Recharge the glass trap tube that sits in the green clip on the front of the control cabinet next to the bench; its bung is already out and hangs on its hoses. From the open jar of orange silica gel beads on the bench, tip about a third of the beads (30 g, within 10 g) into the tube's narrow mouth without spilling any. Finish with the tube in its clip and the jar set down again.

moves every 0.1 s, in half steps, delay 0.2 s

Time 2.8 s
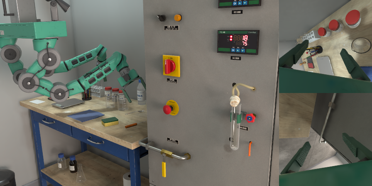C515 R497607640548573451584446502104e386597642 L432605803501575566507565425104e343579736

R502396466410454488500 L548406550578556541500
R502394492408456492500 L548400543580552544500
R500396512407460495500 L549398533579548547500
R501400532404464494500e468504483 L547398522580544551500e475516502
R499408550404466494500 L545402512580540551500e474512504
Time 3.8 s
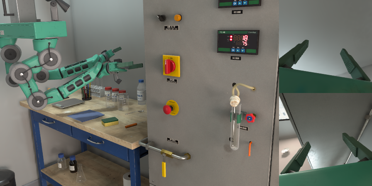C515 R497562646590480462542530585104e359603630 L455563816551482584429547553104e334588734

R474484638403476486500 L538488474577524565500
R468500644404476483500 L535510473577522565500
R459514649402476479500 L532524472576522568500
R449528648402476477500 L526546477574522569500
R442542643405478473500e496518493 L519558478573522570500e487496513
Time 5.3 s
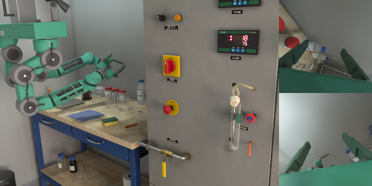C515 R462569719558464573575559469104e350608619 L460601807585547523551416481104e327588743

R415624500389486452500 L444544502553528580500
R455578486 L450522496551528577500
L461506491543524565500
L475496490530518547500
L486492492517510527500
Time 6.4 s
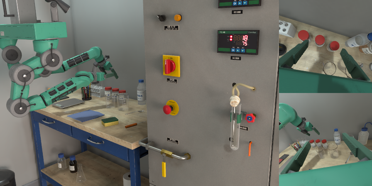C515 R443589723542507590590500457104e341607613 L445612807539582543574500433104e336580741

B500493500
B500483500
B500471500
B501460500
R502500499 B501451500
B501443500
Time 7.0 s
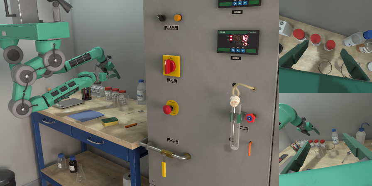C515 R449589717543507590590500457104e345607608 L451612801539582543574500433104e341580737

B500437500
B500433500
B501432500
B501432500
B501433500
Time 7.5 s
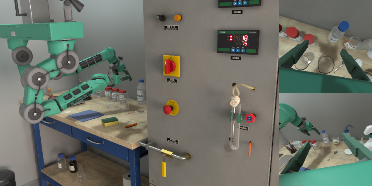C515 R472589695542507590590500457104e367607587 L474612779539582543574500433104e363580716

B500438500
B500445499
B501452499
B501462500
B500473500
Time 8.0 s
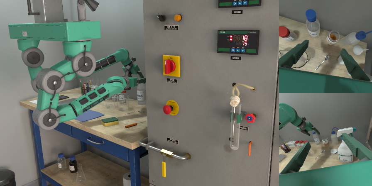C515 R495589673543507590590500457104e391607564 L498612757539582543574500433104e387580693

R497500502500500500500 B500484500
hold
R499500503
hold
hold
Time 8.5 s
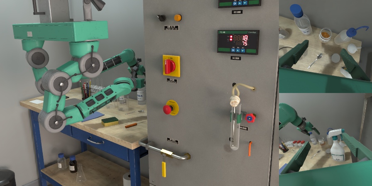C515 R503589666542507590590500457104e401607555 L505612749539582543574500433104e397580684

hold
hold
hold
L505508504503500498491
L510520508506500494500
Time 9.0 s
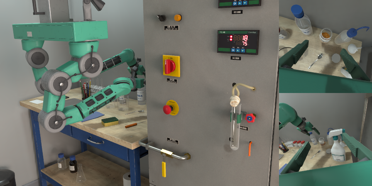C515 R503589666543507590590500457104e401607556 L505612750539582543574500433104e396580684

L518542517512500490500
L523556526518500484500
L529572531523500481500
L533578534526500477500
L536580534527500476500
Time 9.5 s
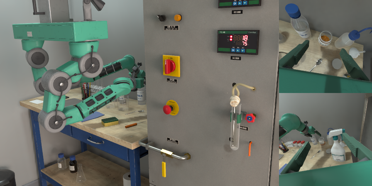C515 R503589666543507590590500457104e401607556 L509621754545574550574500433096e396585684

L536580534529500475500
L533576534527500476500
L533574534526500477500
L534564535519502481500
L535550532513502487500
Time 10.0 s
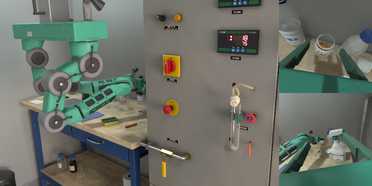C515 R503589666543507590590500457104e401607555 L517640762557553564575500433095e395597683

L534534535507500493500
L531526535
L526516531502500499500
L518512522
L509508511
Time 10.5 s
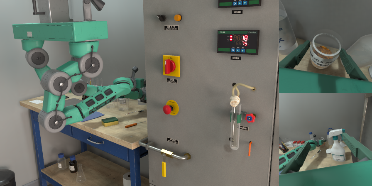C515 R503589666543507590590500457104e401607555 L525650770560543567574500433095e403601688

hold
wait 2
L500498500500500500478
hold
L500500500
hold
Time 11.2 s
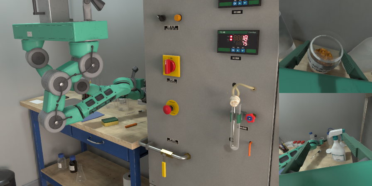C515 R503589666543507590590500457104e401607556 L527651772561542567574500433095e406599690

hold
hold
hold
hold
L500494500500500500493
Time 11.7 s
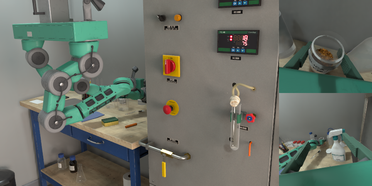C515 R503589666543507590590500457104e401607556 L527651772561542567574500433079e406599690

L499484498500500500504
L498464497
L494442494
L486422485
Re500502500 L476412473e459490476
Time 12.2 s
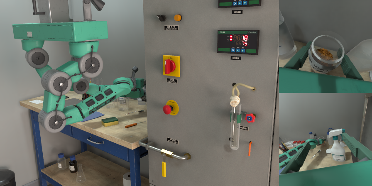C515 R503589666542507590590500457104e401607556 L526647772561542567574500433078e405599689

L465410460
L458410453
L452414450500502500500
L446420449500504500500
L438432451500508500500
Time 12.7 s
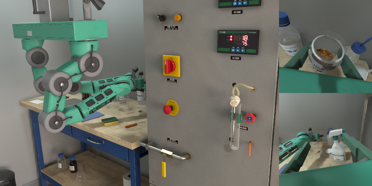C515 R503589666542507590591500458104e401607556 L519626763561542567574500433078e395597683

L433444450500512500500
L423460449500516500500e411518464
Re500502500 L414474450500520500500e405534463
Re500498500 L407486450500524500500e399542460
L402490451500526500500e396532455
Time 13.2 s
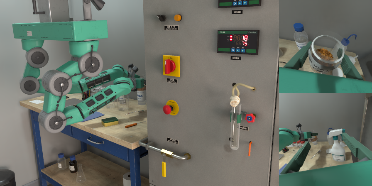C515 R503589666542507590591500458104e401607556 L503612751567543561567500426078e377599675

Re499498498 L400496450500528500500e395520450
Re499498498 L399498448500528500500e399522446
Re499494498 L397498447500528500500e409528442
Re498496497 L397498447500528500500e421532439
Re498498497 L397498447500530500500e430530435
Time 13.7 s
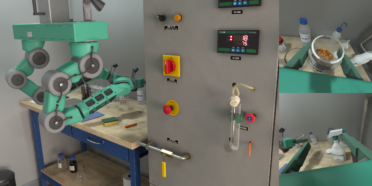C515 R503589666542507590591500458104e401607556 L479610738579543545549500413078e353606664

Re498500497 L396498448500530500500e442526430
Re499500498 L401496449499528498500e457520428
Re499500498 L409498454499526498500e471516431
L429498462500520500500e485508443
Re500502500 L451500474500514500500e496506460
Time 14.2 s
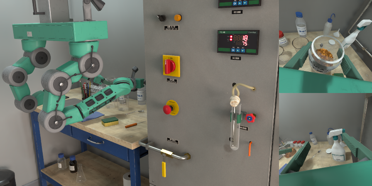C515 R503589666542507590590500457104e401607556 L454609726587542525528500404078e337612648

L473500487500508500500e501504478
L487502494e501502490
hold
hold
hold
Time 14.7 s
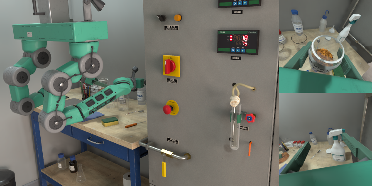C515 R503589666543507590590500457104e401607556 L445608721589542517519500402078e335614639

hold
hold
B498500500
B490497499
B480494499
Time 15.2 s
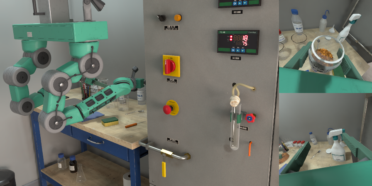C515 R503589666543507590590500457104e401607556 L445609721589542517519500402078e335614639

B468490498
B458487497
B450484497
L499500498 B444482497
B439481496
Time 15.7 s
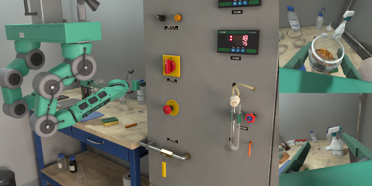C515 R496589652543507590590500457104e395607544 L439609707589542516518500402078e329614628

B436480496
B434480496
B435480496
B438481496
B443482496
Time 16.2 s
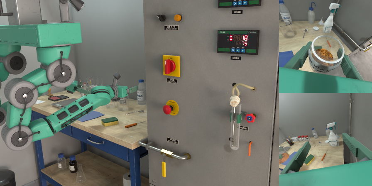C515 R481589620544507589590500456104e378607515 L424609676589542515517500401078e314614599

B448484496
B456486497
B466489498
B476492499
B487496499
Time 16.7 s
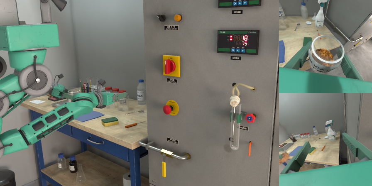C515 R467590593545507589589500454104e363607488 L412609649590542514516500401078e300614573

B496497499
B501491496
B502481491
B502469486
B502460482
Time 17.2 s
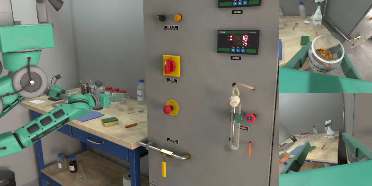C515 R467590587546507588589500453104e360607481 L412608644590542513515500401078e298614567

B502451478
B502444475
B502437472
B502433470
B503431469
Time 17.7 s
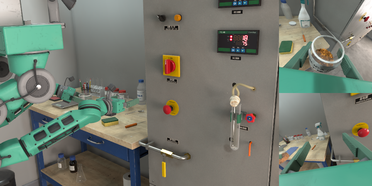C515 R487590561553507585585500447104e371607466 L436609623591542506507500400078e315614556

B503430468
B503430469
B502432470
B502436471
B502442473
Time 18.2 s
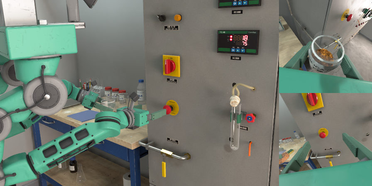C515 R513589520562507578578500438104e387607439 L470609587591542496496500400078e341614535

B502448476
B502456480
B502465485
B502475489
B501486493
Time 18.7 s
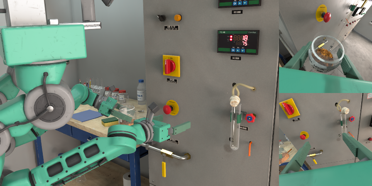C515 R529589486569507572573500431104e397607416 L492609557590542488487500401078e360614515

hold
hold
hold
hold
hold
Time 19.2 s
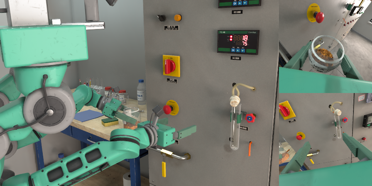C515 R532590481570507571571500430104e399607410 L496609552590542487485500401078e365614511

hold
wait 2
R501496502502500499500
R501492502502500496500
R504488502503500493500
R505484504505498490500
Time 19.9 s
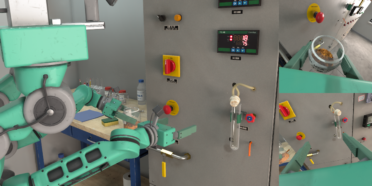C515 R532589481570507571571500430104e399607410 L496609551590542487485500401078e365614511

R507478503507498489500
R508474502508500486500e507506503
R510468501509502485500e508504502
R512468500511502484500e510508501
R516464495513504483500e512512504
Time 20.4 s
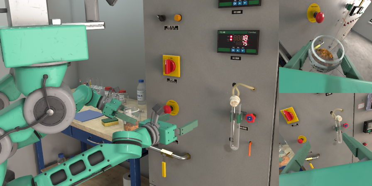C515 R533585481570498572572497430104e401609411 L496609551590542487485500401078e364614511

R518462491513506480500e515512505
R521460484515508479500e515512505
R523462481516510480500e518514505
R527462476516514480500e519516504
R531468471515516483500e521516503
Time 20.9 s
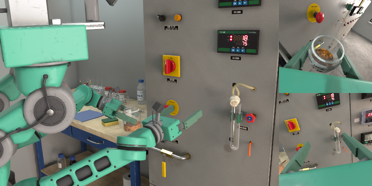C515 R537576480570480568568494427104e404612411 L496609551590542487485500401078e365614511

R537472465516520485500e522520505 Le500500500
R541478460517522489500e523520507 Le500496500
R544486458515524493500e525520506 Le500494500
R547494454514524496500e526518507 Le500494500
R551504453512524500500e527518509 Le499494498
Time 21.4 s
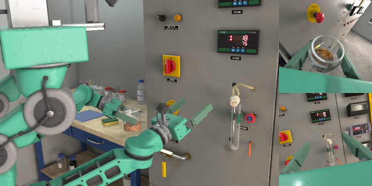C515 R545569472575461554556495418104e409616413 L496609551590542487485500401078e365614511

R554516454510524505500
R555524460508524509500e529516508
R556534465506522513500e518504503 Le501506502
R556542472503518517500e530512507 Le503506501
R555550479501514521500
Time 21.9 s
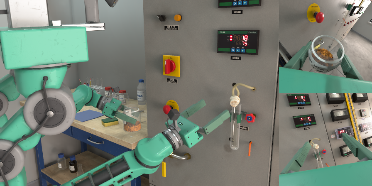C515 R557570461584458534539504408104e416620415 L496609551590542487485500401078e364613510

R555554489499510522500
R549560499498506523500
R546562509496502524500
R539562520494496525500
R533558529492490524500
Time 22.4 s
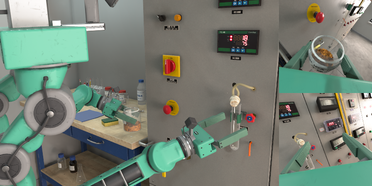C515 R571583457593472524528510404104e423623417 L496609551590542487485500401078e364614511

R526554538490486521500
R522548545490482518500
R517542553492480514500
R511536555493478511500
R505530556492476510500
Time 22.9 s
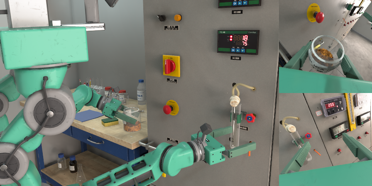C515 R579596465594491533533509406104e430621419 L496609551590542487485500401078e364614511

R502520556493476507500
R498512553495474503500
R495508553496474500500
R492504548496476498500
R490498544498478497500
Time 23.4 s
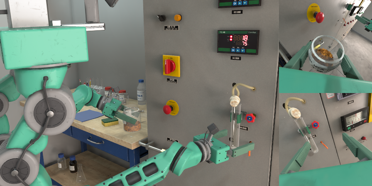C515 R580603478586500551551506414104e437624421 L496609551590542487485500401078e364614511

R491496539498480497500
R491494534500482496500
R492492529500484496500
R492492524500486496500
R493492519500490496500
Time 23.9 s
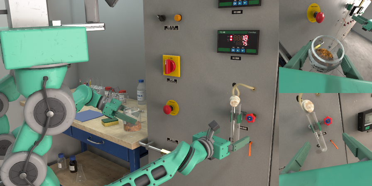C515 R578603488576499565565503424104e442626422 L496609551590542487485500401078e364614511

R494494513500492496500
R495496510
hold
R499498503
hold
